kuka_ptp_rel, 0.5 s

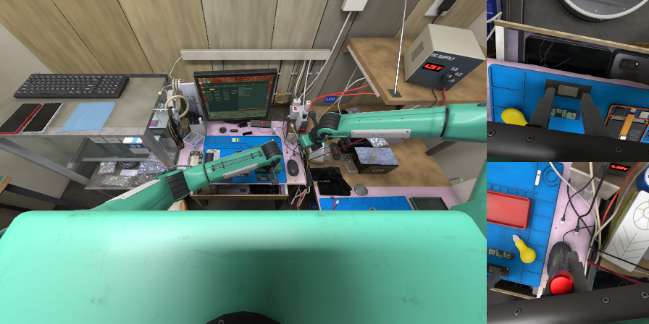R joints 90 53 -124 109 -115 47 -135, 557 -278 138, 24 10 -96, 38 -92 0, 6. L joints 39 1 -73 82 37 -94 71, 457 -106 37, 0 1 -100, 0 100 1, 36. Torso joints 741. Base. Head 0 60. Camera 122 -2 765, 50 0 -87, 0 -100 0

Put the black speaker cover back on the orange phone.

R: GRIP(0.0)
L: PTP_REL {A1 -0.97, A2 -0.14, A3 -0.53, A4 -2.10, A5 -0.92, A6 2.20, A7 -0.77}
